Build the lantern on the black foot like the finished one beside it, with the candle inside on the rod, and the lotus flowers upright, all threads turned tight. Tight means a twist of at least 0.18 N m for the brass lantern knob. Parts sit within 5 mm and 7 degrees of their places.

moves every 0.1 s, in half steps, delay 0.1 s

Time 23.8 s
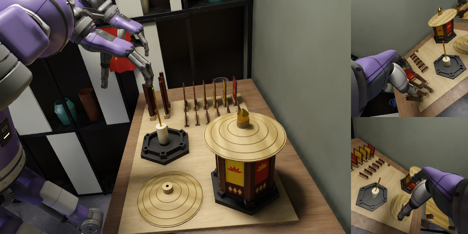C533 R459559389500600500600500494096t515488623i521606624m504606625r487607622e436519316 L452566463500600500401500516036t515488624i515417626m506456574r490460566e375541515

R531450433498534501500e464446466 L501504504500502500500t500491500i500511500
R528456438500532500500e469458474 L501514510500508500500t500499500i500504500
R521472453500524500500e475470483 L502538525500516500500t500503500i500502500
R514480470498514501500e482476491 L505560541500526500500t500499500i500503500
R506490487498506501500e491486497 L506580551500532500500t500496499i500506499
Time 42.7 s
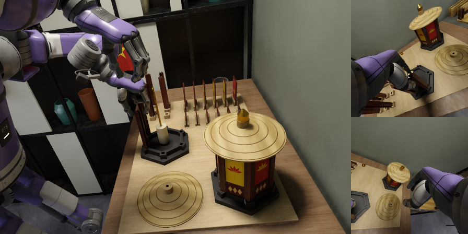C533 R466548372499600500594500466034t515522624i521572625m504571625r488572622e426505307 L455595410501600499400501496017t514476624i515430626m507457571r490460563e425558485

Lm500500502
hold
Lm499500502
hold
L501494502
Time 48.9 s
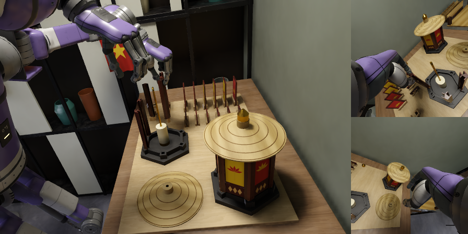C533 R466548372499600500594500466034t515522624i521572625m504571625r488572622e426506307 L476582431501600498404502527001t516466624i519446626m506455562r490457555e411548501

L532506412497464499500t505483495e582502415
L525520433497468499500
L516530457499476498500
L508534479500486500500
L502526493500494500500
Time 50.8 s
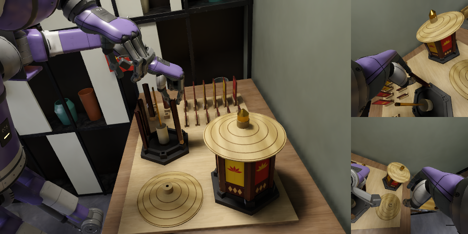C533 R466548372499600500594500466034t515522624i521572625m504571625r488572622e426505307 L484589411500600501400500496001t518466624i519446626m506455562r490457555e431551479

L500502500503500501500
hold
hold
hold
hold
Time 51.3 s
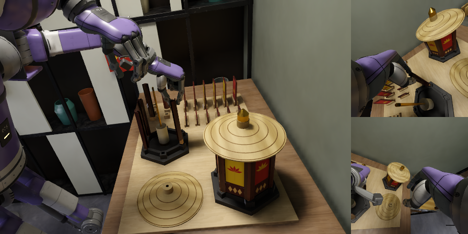C533 R466548372499600500594500466034t515522624i521572625m504571625r488572622e426505307 L484589411499600503400499496001t519466624i519446626m506455562r490457555e431551478

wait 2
L500500500500504500500
L499502503500514500500
L499506504500516500500
L499510504500510500500
L500510500
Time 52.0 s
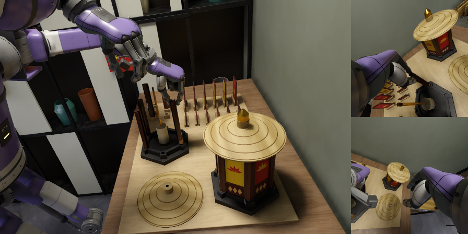C533 R466548372499600500594500466034t515522624i521572625m504571625r488572622e426505307 L484590411499600503400499504001t519466624i519446626m506455562r490457555e430552480

L499510498
L499512498
L500512500
L500512500
L500512500t501482493
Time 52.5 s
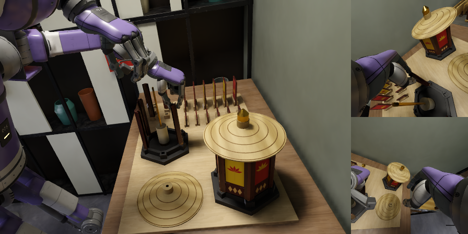C533 R466548372499600500594500466034t515522624i521572625m504571625r488572622e426505307 L484593411499600503400499504001t519466624i519446626m506455562r490457555e430553480

L500510500
hold
hold
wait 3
Lt501491498i500509497
Lt500500501i500501500
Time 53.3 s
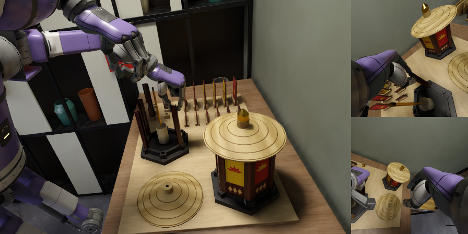C533 R466548372499600500594500466034t515522624i521572625m504571625r488572622e426505307 L484595411499600503400499504001t518466624i519445626m506455562r490457555e430554480

Lt500501500i500499500
Lt500501500i500499500
Lt500502499i500498499
Lt500502499i500498499
Lt499508499i499489499m500501504r500501504
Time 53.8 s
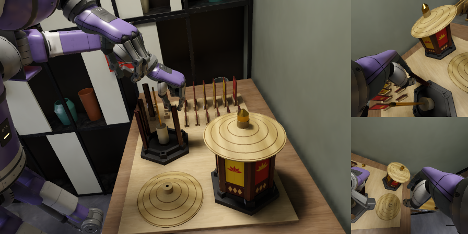C533 R466548372499600500594500466034t515522624i521572625m504571625r488572622e426505307 L484595411499600503400499504005t518469624i519443626m506455562r490457555e430554480

Lt498509500i498487500m500502507r500501505
Lt498507500i497490500m500501509r500501505
Lt498502500m500501507r500501506
Lm500500505r500501505
Lr500501504
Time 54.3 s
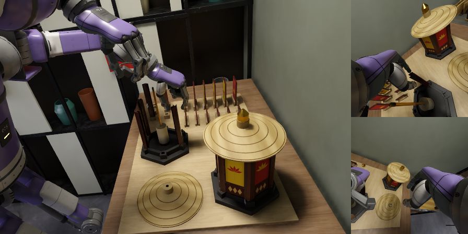C533 R466548372499600500594500466034t515522624i521572625m504571625r488572622e426505307 L484595411499600503400499504018t516477624i516430625m506457571r490459561e430554480

L501494502i499500500r500501502
L501486502
L501476515500506500500r500500501
L502470531500514500500e481478531
L503474556498522501500e462478552
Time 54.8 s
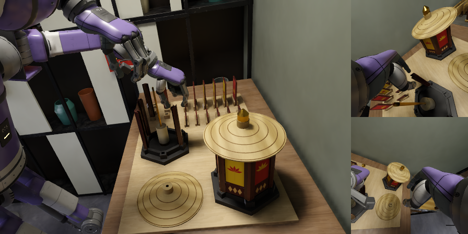C533 R466548372499600500594500466034t515522624i521572625m504571625r488572622e426505307 L484592412499600503400499506018t515476624i515430625m506457573r490460566e429553481

L504486578498530501500e444486568
L507498592498536501500e433496572
L507502599498540501500e431494566
L504502597498540501500
L499504599498540501500
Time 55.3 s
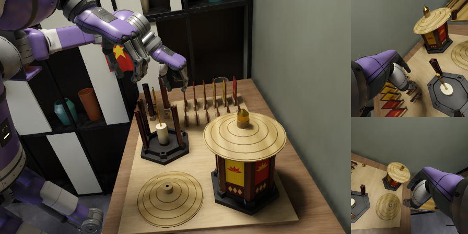C533 R466548372500600500594500466034t515522624i521572625m504571625r488572622e426505307 L486589432500600502406499533018t515476624i515430625m506457573r490460566e415549497

L487502595497540499500
L473502591499540498500
L464502590500542500500
L456502586499542503500
L454504584499540503500
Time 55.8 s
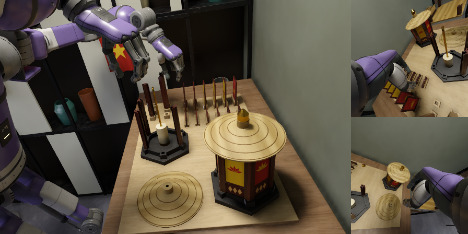C533 R466548372499600500594500466034t515522624i521572625m504571625r488572622e426506307 L481589457501600501424500564018t515476624i515430625m506457573r490460566e399548508

L454506580500538500500
L461510569500534500500
L472514551498524501500
L485516530501514502500
L495512510501506502500
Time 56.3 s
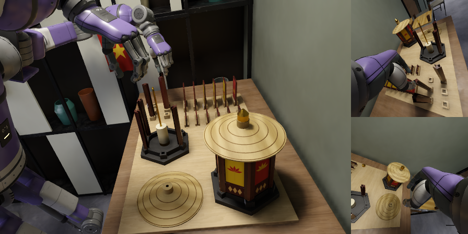C533 R466548372499600500594500466034t515522624i521572625m504571625r488572622e426506307 L471591476500600499447501585018t515476624i515430625m506457573r490460566e389547512

L499506503
hold
L500500500
hold
hold
hold
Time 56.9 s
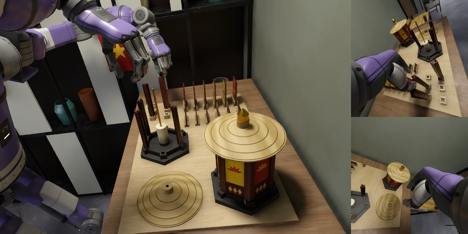C533 R466548372499600500594500466034t515522624i521572625m504571625r488572622e426506307 L470593477500600500449500586018t515476624i515430625m506457573r490460566e388547512

L502524499502502499500t500497500i500505500
L504542499
L502534499500502500500t500497501m500499501
L500512500t499497501i500505500
Lt499497500i500505500
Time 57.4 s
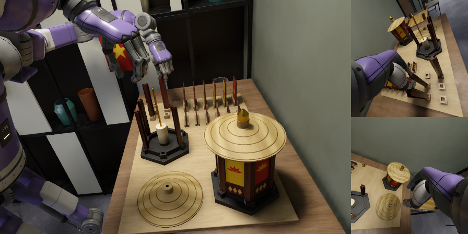C533 R466548372499600500594500466034t515522624i521572625m504571625r488572622e426506307 L470599477500600500450500587013t515474624i515434625m507457574r490460566e389549512

Lt500495500
Lt500495500i500505500
Lt500496500i500505500
Lt500495500i501505500
Lt500495500i501505500
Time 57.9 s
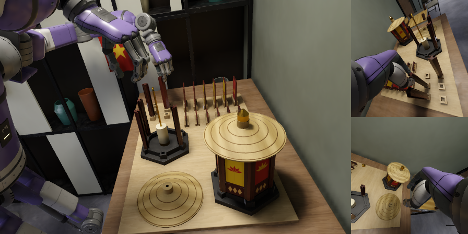C533 R466548372499600500594500466034t515522624i521572625m504571625r488572622e426506307 L470599477500600500450500587004t515468625i516442626m506456574r490460566e389549512

Lt500497500i500503500
Lt501494498i501507498m500500499r500500499
L500494500t501488496i502513495m500500497r500500497
L502486499t502483493i503518492e500490500
L501470497i503516493m500500497r500500497
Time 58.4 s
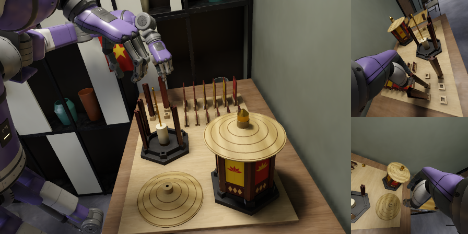C533 R466548372499600500594500466034t515522624i521572625m504571625r488572622e426506307 L470598477500600500450500587001t515466625i516444626m507456573r490460564e389549512

L504456492t502482493i503517493m500500497r500500497
L510448478t502482494m500500497
L522442459m500500497r500500497
L535448438500498500500
L544456421m500500497r500499497
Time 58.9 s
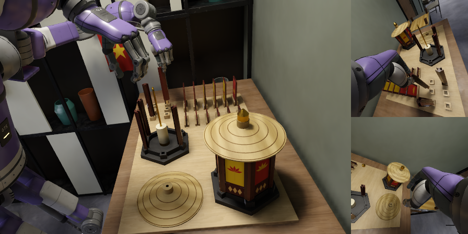C533 R466548372499600500594500466034t515522624i521572625m504571625r488572622e426505307 L473586471500600500450500587000t515465624i516444625m507456568r490460560e392546511

L547460411
L547462411e568492463
L546464409499498498500m500500497r500499498e567488459
L542466409e560484459
L525474408
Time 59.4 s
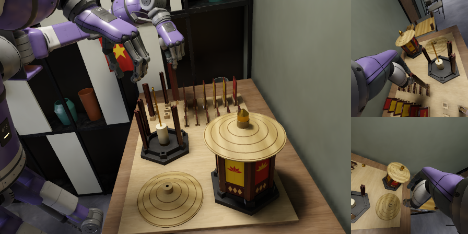C533 R466548372500600500594500466034t515522624i521572625m504571625r488572622e426505307 L485575448500600500449500586000t515465624i516444625m507456565r490458557e410545502

L506484408
L482494407499498498500
L463504405
L455510405
L452512402
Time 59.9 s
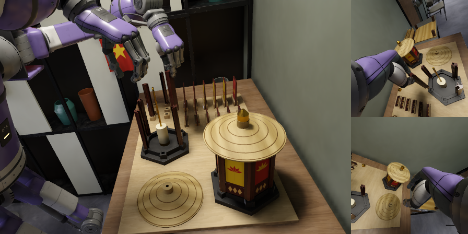C533 R466548372499600500594500466034t515522624i521572625m504571625r488572622e426505307 L483573423501600500448500585000t515465624i516444625m507456564r490458556e419544494

L453516408500498500500e524498476
L456522416e522500476
L466536433
L477550455
L489556478
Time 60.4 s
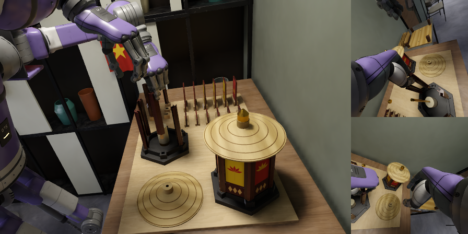C533 R466548372499600500594500466034t515522624i521572625m504571625r488572622e426505307 L471582401501600501447500585000t515465624i516444625m507456564r490458556e425546487

L496548493
L497534499
L500514500499498498500
L501504502
hold
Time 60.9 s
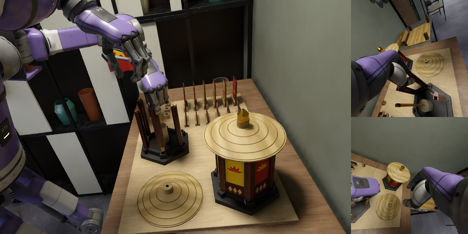C533 R466548372499600500594500466034t515522624i521572625m504571625r488572622e426505307 L471589400501600500446501584000t515465624i516444625m507456564r490458556e425550487

hold
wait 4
L499500498
L499502496
L498502494
L496502495
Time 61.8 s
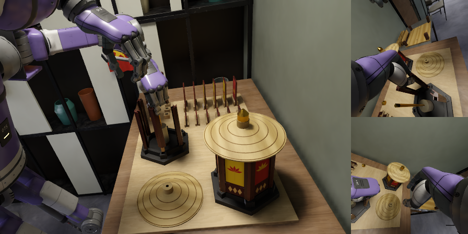C533 R466548372499600500594500466034t515522624i521572625m504571625r488572622e426505307 L471589400501600500446501584000t515465624i516444625m507456564r490458556e425550487

L497504497
L499508498500498500500
L500510500t503483494m500499499r500499500
L500510500
L500512500
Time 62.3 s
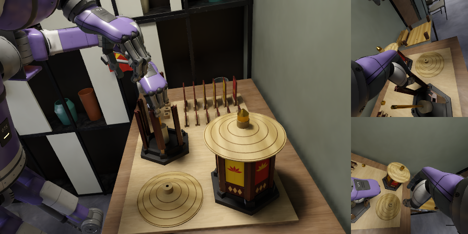C533 R466548372499600500594500466034t515522624i521572625m504571625r488572622e426505307 L470591399502600500446501584000t515465624i516444625m507455563r490457556e425551487

L500512500
L500510500
L500510500
L500510500
L500510500
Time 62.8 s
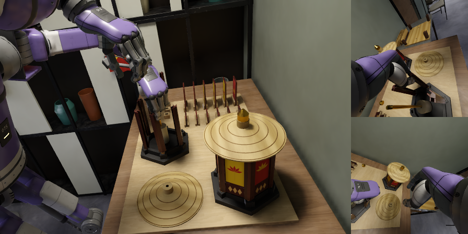C533 R466548372499600500594500466034t515522624i521572625m504571625r488572622e426505307 L470594399501600500446501584001t515465624i516444625m507455563r490457556e425552487

L500508500
hold
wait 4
L500498500
L500496500
L500494500
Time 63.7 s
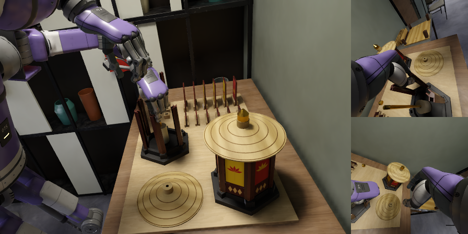C533 R466548372499600500594500466034t515522624i521572625m504571625r488572622e426505307 L470595399501600500446501584001t515465624i516444625m507455563r490457556e425553487

L500492500
hold
hold
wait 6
L501502502500498500500
L499506503500496500500
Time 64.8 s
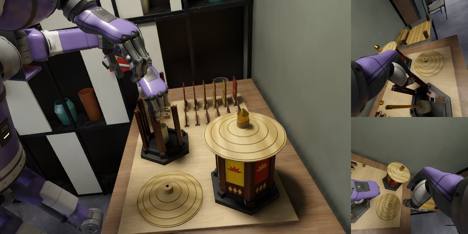C533 R466548372499600500594500466034t515522624i521572625m504571625r488572622e426505307 L470594399502600500445501584001t515465624i516444625m507455563r490457556e425553487

L499510503
L500512500
L500512500
L500500500
hold
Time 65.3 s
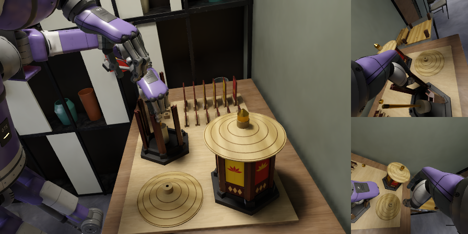C533 R466548372500600500594500466034t515522624i521572625m504571625r488572622e426505307 L470595400502600500444501583000t515465624i516444625m507455563r490457556e424553487

hold
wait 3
L500498500
L500496500
L500494500t504483494
L500494500
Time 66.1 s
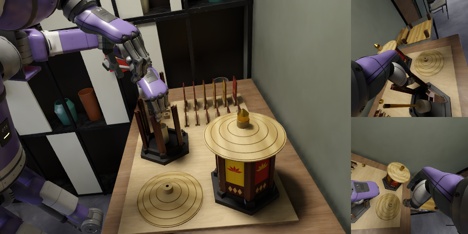C533 R466548372499600500594500466034t515522624i521572625m504571625r488572622e426505307 L470595400501600500444501583001t515465624i516444625m507455563r490457556e424553487

hold
hold
L500498500
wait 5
L500502500
L500506500500498500500
L500510500
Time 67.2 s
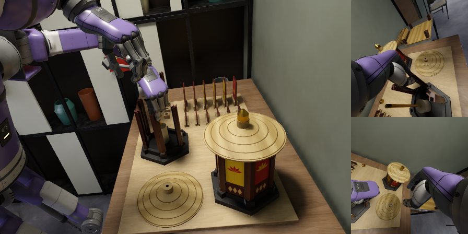C533 R466548372499600500594500466034t515522624i521572625m504571625r488572622e426505307 L470594400502600500444501583001t516465624i516444625m507455563r490457556e425553487

L500512500
L500512500
L500500500
hold
hold
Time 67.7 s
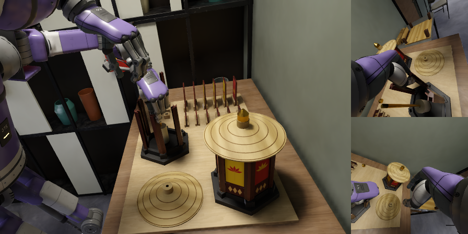C533 R466548372499600500594500466034t515522624i521572625m504571625r488572622e426505307 L470595400501600500443501582001t516465624i516444625m507455563r490457556e424554487

hold
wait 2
L500496500
L500494500
L500492500
L500494500
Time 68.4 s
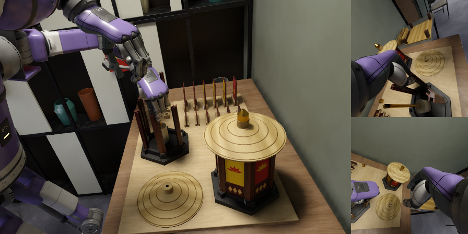C533 R466548372499600500594500466034t515522624i521572625m504571625r488572622e426505307 L470594400501600500443501582001t516465624i516444625m507455563r490457556e424553487

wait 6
Lt501483494i503518493
hold
hold
hold
L502502499
L502506499501498502500
L500510500
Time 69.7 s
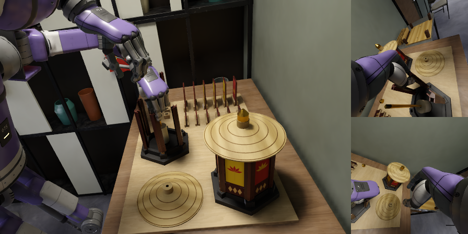C533 R466548372499600500594500466034t515522624i521572625m504571625r488572622e426505307 L471594400501600500443501582001t515465624i516444626m507455563r490457556e425553487

L500512500
L500512500
L500514500
L500500500
hold
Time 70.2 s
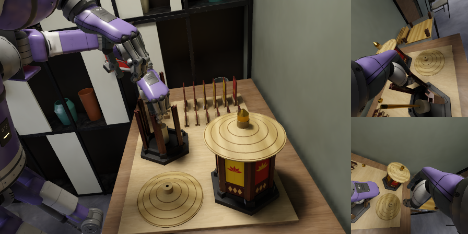C533 R466548372500600500594500466034t515522624i521572625m504571625r488572622e426505307 L470597400501600500443500582000t515465624i516444626m507455563r490457556e425554487

L500494500
hold
hold
hold
L500498500
L500494500
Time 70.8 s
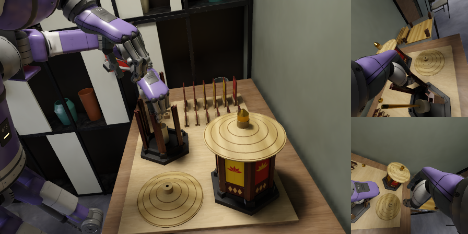C533 R466548372499600500594500466034t515522624i521572625m504571625r488572622e426505307 L470596400501600500443500582000t515465624i516444626m507455563r490457556e425554487

L500492500
L500494500
hold
hold
Lt503483494
hold
